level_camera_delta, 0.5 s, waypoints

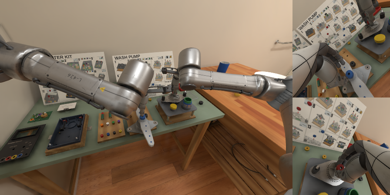R 157 335 511, -1 100 0, 17 0 99, 15, tips 16 35 134, 26 64 134, 8 69 135, -11 45 62. L -19 331 366, 0 100 0, 10 0 -100, 35, tips 14 -25 134, 26 -76 135, 7 -76 135, -11 -43 71. Base. Camera 460, 0 59 81, 100 0 0

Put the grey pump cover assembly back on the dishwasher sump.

R502500500500501499485t502529488i498491497m498483492r500502498 L502514499500500500501t500500500i500499500m500499500r500500500 B500500500
